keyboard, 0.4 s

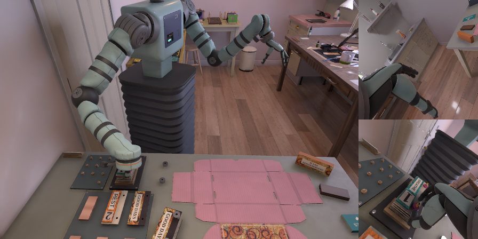R -210 642 594, -21 98 2, 6 0 100, 14, tips 14 21 90, 14 58 91, 5 36 62. L 457 403 1065, 0 100 0, -92 0 40, 81, tips 13 10 103, 18 -89 104, 3 -90 105. Base. Camera 1519, -1 57 82, 100 3 0

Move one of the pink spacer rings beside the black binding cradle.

R> f4 w1 x2 thumb 1 3 0 index 0 -2 0
